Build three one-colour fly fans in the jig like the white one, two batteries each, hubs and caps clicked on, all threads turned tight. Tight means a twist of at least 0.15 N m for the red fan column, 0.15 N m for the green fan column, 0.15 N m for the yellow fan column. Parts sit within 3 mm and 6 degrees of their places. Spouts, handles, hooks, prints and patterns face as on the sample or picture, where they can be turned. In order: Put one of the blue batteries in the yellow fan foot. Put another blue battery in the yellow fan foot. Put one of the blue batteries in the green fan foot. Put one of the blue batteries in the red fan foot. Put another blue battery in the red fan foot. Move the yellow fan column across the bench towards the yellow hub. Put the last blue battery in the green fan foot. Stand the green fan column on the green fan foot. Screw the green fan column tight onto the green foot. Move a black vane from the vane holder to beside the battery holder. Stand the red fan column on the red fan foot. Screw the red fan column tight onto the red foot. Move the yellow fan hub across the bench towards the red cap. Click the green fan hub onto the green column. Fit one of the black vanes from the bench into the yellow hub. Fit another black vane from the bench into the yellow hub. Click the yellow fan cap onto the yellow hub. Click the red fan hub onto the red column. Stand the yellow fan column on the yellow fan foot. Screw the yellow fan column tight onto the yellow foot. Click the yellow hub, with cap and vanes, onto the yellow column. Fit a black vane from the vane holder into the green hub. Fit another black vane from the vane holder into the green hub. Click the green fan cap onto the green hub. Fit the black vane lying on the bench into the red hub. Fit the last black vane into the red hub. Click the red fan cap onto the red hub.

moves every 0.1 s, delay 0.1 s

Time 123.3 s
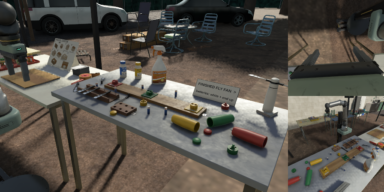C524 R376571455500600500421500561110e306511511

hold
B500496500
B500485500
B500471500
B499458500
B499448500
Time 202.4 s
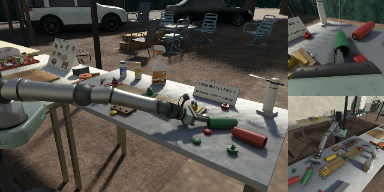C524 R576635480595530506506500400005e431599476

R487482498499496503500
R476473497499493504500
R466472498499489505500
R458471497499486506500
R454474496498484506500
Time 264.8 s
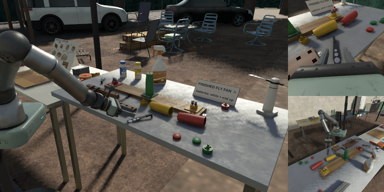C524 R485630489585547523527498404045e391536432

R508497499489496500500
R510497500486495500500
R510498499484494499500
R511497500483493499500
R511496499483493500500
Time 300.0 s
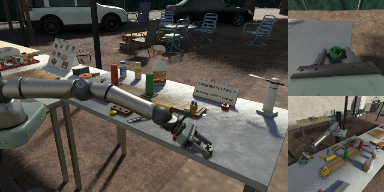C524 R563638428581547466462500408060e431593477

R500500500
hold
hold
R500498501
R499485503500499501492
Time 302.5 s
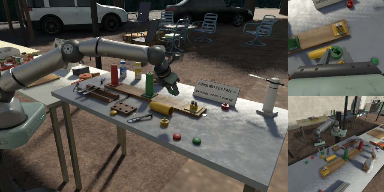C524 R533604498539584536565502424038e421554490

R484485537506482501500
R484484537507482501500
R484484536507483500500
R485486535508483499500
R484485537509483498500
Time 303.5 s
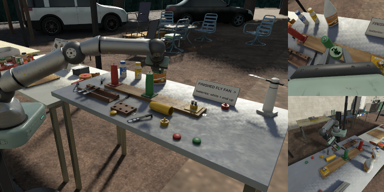C524 R516591538507567574598511482038e422556492

R484497538512486495500
R484498537512487495500e500504511
R485499534512488495500
R489506525509492496500
R494512514505496497500
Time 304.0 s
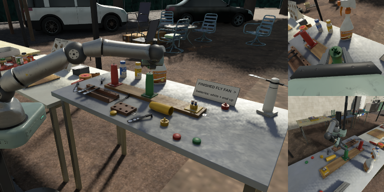C524 R507590558493550587600502507038e422557497

R497508506502498498500
hold
hold
hold
R500505500500500501500
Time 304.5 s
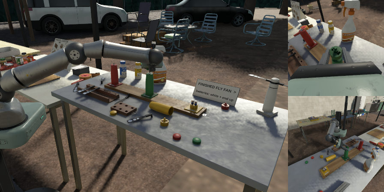C524 R506593561492547588600499510038e422558498

R501509499
R501511499
R500509500
hold
hold
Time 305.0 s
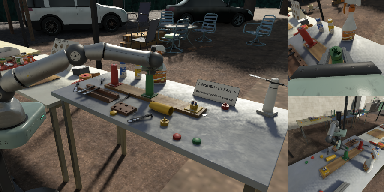C524 R506597561491547588600500510038e422559498

hold
R500507500499500500490
R500513500498500500500
R500517499497500500500
R501524499495500501500
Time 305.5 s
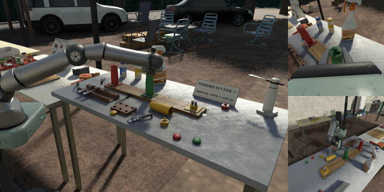C524 R506598561491547588600500510038e422560498

R501525499
hold
hold
R501516499497500501500
R501507499498500501500
R501502499499500501500
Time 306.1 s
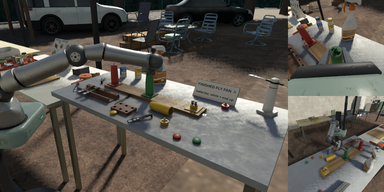C524 R506598561491547588599500510038e423560498

R500498500500500501500
hold
R500497499
hold
hold
R500497499500500500516
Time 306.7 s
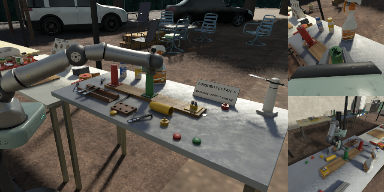C524 R506598561491547588599500510038e423560497

hold
R500498499
R500502500500500501500
R500492501
R499476501
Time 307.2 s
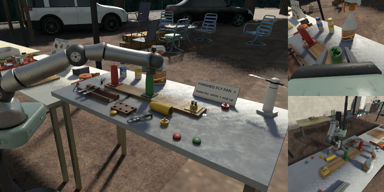C524 R506597560491547588599501510054e423560497

R491472507497500500500
R476481519493500500500
R463492529490500499500
R458499532488501499500e462454529
R458502532487501499500
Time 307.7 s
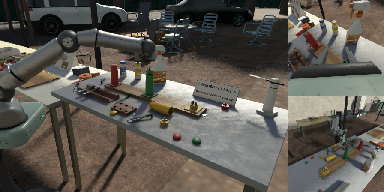C524 R495588570491556582600501510054e414545503

R457502533486500499500
R457502532487500499500
R458502533487500499500
R458502533487500499500
R458502533487500499500
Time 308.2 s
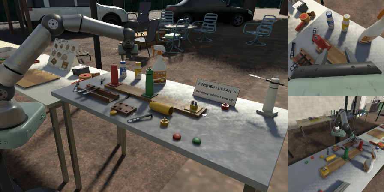C524 R471589588493575566600501509054e394529516

R457502533487500499500
R457502533487501499500
R458504532487501499500
R458509531487500499500
R461518530488500499500
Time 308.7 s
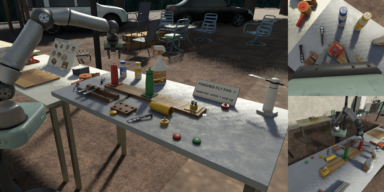C524 R448591605496589546600501507054e377523528

R465528527490500499500
R470537523491500499500e484512526
R475545519492500500500
R477548517493500500500
R479547515494501499500
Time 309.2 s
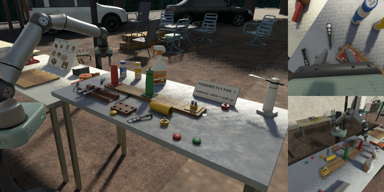C524 R431610618497596529600501507054e368529541

R481541515495501499500
R485534512496500500500
R491522507497500500500
hold
R499501500
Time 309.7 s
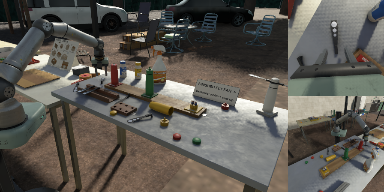C524 R423628624498598521600501506054e365537551

hold
hold
R500510500500499500500
R500521500
R501525500500499501500
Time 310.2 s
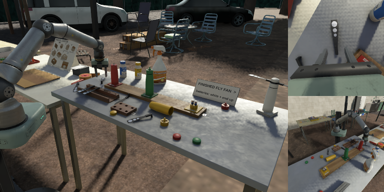C524 R423630624498598521600501507054e366538551

R501520499
R500511499
hold
hold
hold
R500500501500500500460
